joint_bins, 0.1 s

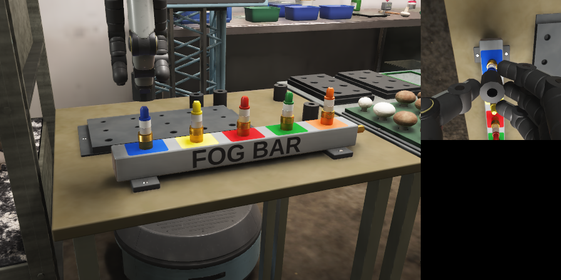R joints 44 59 49 76 -46 64 -167, 833 -241 166, 1 0 -100, -100 5 -1, 28, tips 0 -25 176, 30 16 176, 0 26 179, -30 19 177. Torso joints 602. Camera 1384 -299 293, -89 25 -39, 27 96 0

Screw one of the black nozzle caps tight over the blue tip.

128 129 128 127 128 129 127 20 128 127 128 128 129 128 128 129 129 128 129 128 128
